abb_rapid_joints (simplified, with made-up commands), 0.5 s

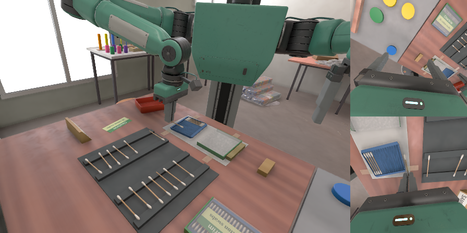R joints 105 36 -112 124 -87 75 13, 451 -129 51, 0 -4 -100, 95 -31 1, 4. L joints 104 47 -89 97 101 -99 51, 598 258 212, 0 0 -100, 0 -100 0, 110. Torso joints 512. Camera 946 56 351, -83 -28 -49, -35 94 6
T_ROB_R: MoveAbsJ [105.1,36.0,-112.2,123.6,-87.2,74.6,12.8], v10, fine, tool0;
T_ROB_R: g_MoveTo 4.3;
T_ROB_L: MoveAbsJ [103.6,47.0,-89.4,97.2,100.5,-99.2,51.1], v10, fine, tool0;
T_ROB_L: g_MoveTo 110.0;
Set_torso [511.7];

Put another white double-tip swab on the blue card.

T_ROB_R: MoveAbsJ [103.3,28.2,-112.6,131.6,-91.2,72.9,27.6], v200, fine, tool0;
T_ROB_R: g_MoveTo 6.5;
